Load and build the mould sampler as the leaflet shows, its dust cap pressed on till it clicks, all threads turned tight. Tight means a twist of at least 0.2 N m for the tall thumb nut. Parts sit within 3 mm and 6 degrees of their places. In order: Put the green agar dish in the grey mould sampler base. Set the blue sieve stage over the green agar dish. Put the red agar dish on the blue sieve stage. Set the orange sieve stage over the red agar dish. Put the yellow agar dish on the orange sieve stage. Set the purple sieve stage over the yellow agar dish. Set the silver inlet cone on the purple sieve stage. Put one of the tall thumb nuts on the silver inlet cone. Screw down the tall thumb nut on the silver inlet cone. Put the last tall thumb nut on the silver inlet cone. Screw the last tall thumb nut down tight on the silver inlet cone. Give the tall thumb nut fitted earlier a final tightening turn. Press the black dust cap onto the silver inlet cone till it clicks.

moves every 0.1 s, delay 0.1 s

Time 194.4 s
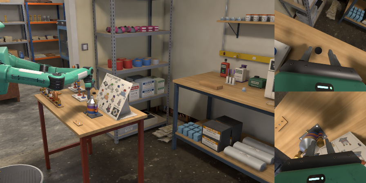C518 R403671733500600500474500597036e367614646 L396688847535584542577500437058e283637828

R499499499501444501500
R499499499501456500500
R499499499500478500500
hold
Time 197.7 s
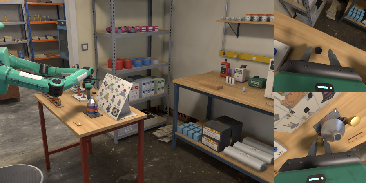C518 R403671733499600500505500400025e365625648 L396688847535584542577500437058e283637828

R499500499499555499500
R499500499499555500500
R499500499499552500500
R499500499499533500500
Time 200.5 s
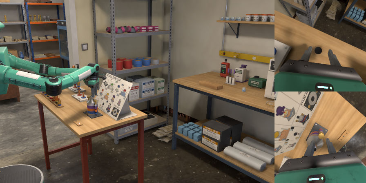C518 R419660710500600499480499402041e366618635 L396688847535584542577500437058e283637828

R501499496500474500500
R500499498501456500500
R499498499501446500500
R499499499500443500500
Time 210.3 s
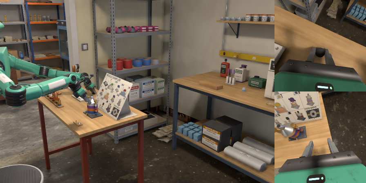C518 R416656665547582533557500418051e336612571 L396700850534584542577500437032e284641824

hold
R499499500500500500500
hold
R499499501
hold
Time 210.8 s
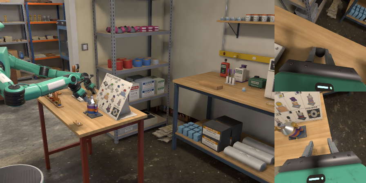C518 R416656665547582533558500419051e336612570 L396700850534584542577500437032e284641824

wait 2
R498499502
hold
R499499501
hold
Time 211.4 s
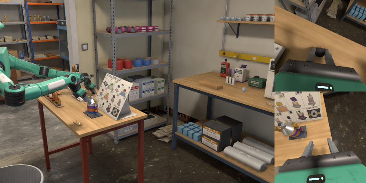C518 R415656665547582533558500419051e336612571 L396700850534584542577500437032e284641825

hold
L499496499
L500491496500502500500
L501484488500505499500
R498498500 L502479478500509499500
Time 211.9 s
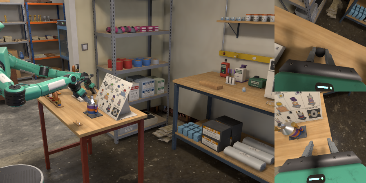C518 R416656665547582533558500419051e336612571 L396699849535584542577500436032e284641825

L503477466500513500500
L504476458500517500500
L505476452500519500500
L506476451499519500500
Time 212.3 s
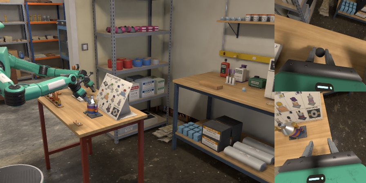C518 R416655665547582533558500419051e336612570 L398690836542584535564500423032e281640828

L506477451499519500500
L505477452499520500500
L504476452500520500500
L504476451500519500500
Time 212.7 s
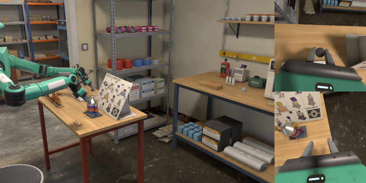C518 R416656665547582533558500419051e336612570 L400680815550584522540500408032e282638828

L504477450500519500500
L504477451499520500500
L504479451499519500500
L504483450499519500500
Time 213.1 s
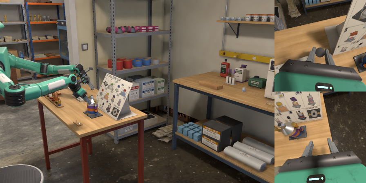C518 R416656665547582533558500419051e336612570 L402671794554584507512500401032e286635826

L503486448500519500500
L503489448500519500500
L503491447500519500500
L503491447499520500500
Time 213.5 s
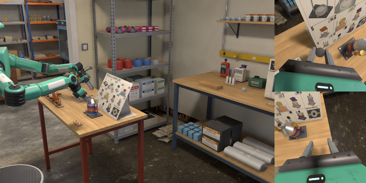C518 R416656665547582533558500419051e336612571 L404664769554584490481500402032e295633819

L503491447499519500500
L502491448500519500500
L502491447500519500500
L502491448500519500500
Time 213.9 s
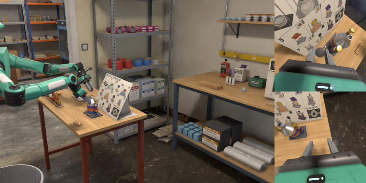C518 R416656665547582533558500419051e336612571 L405661749549584477457500410032e300631812

L501491452499518500500
L501491456499516500500
L500493469500511500500
L499495481500507499500
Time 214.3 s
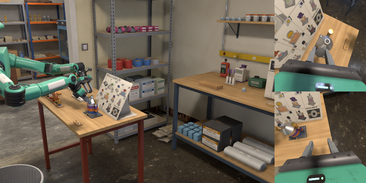C518 R416656665547582533558500419051e336612571 L407658726540584464434500425032e309628799

L499498492
L499499498499501500500
hold
hold
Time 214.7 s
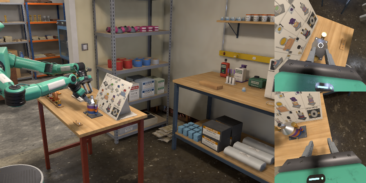C518 R416655665547582533558500419051e336612571 L407657723539584462430500428032e310628797

hold
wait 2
L500499499
L502499496
L506500493
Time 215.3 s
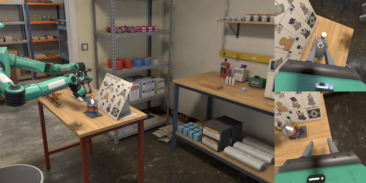C518 R416656665547582533558500419051e336612571 L407657722539584462430500428032e310627796

L509501490
L508502490
L506503492
L503505497
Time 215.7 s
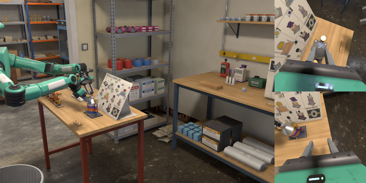C518 R416656665547582533558500419051e336612571 L411659718539584462430500428032e313627791

L501507499
L499507500
L498506500
L498504500
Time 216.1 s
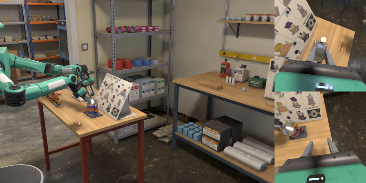C518 R416656665547582533558500419051e336612571 L412661718539584462430500428032e313627790

L498503500
hold
hold
L499498500
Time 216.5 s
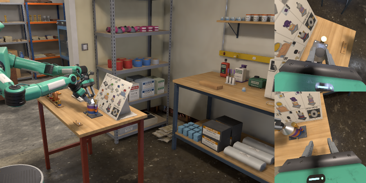C518 R416656665547582533558500419051e336612571 L412663718539584462431500428032e313628790

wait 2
L498500500
L498502500
L498505500
L499506500
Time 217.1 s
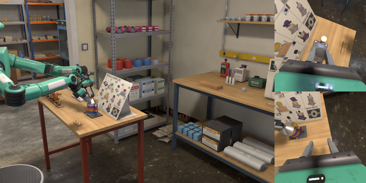C518 R416656665547582533558500419051e336612571 L412663718539584462430500428032e312628790

L498508500
L499509500
L499510500
hold
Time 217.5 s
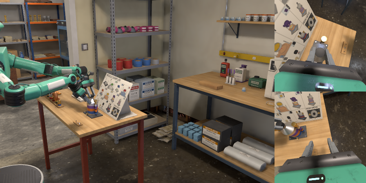C518 R415655665547582533558500419051e336612571 L412664718540583462430500428032e312629790

hold
L499511500
L498512500
L498514500
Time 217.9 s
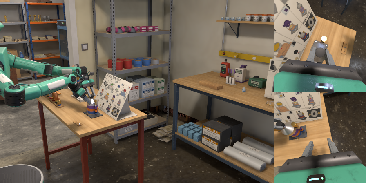C518 R415655665547582533558500419051e336612571 L412664718540583462430500428032e312629790

L498515500
hold
hold
L498511500
L498506500
